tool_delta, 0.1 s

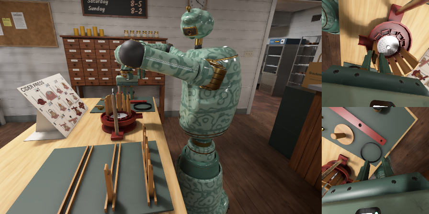R -142 212 1184, 0 100 -1, 60 1 80, 34. L -176 266 836, 0 100 1, -99 0 -16, 21. Base. Camera 442, 1 36 93, 100 -2 0

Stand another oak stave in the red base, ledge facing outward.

R500500500 L500500500500500500507 B500500500
